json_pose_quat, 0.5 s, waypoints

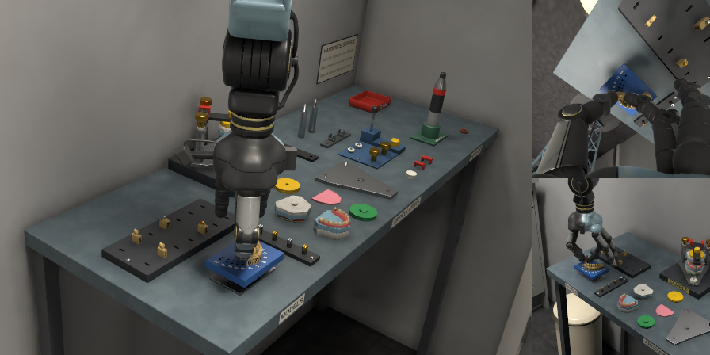R 476 341 75, 0 -1 -100, 84 -54 0, 9, tips 0 -17 175, 30 95 176, 0 15 178, -30 98 175. Camera -159 841 589, 68 -57 -45, -60 -79 9
{"arm": {"position": [0.476, 0.341, 0.075], "rotation": [0.002, 0.878, 0.478, -0.003], "gripper": 0.009, "thumb": [0.000, -0.017, 0.175], "index": [0.030, 0.095, 0.176], "middle": [0.000, 0.015, 0.178], "ring": [-0.030, 0.098, 0.175]}}

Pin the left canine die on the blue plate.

{"arm": {"position": [0.476, 0.340, 0.070], "rotation": [0.001, 0.877, 0.480, -0.002], "gripper": 0.000, "thumb": [0.000, -0.006, 0.171], "middle": [0.000, -0.003, 0.170]}}
